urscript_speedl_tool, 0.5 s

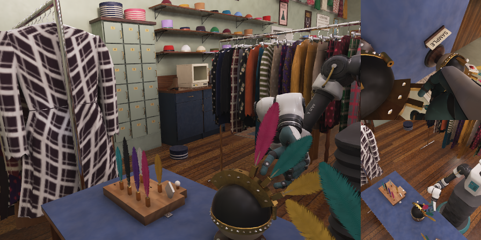R 211 278 568, -81 44 -39, 58 53 -61, 16, tips 14 26 124, 15 68 125, 7 45 65, -10 42 58, -22 41 53. Base. Camera 506, -1 21 98, 100 5 0

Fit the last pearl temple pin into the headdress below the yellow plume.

speedl(in_tool([0.084, -0.096, -0.016, 0.03, 0.24, 0.26]), a=5)
rq_move(205)
set_thumb([0.000, 0.004, 0.000])
set_index([0.001, -0.005, -0.001])
set_middle([0.000, -0.004, 0.018])
set_ring([0.000, -0.003, 0.008])
set_little([0.001, -0.001, 0.005])
set_base([0.000, 0.000, 0.000])
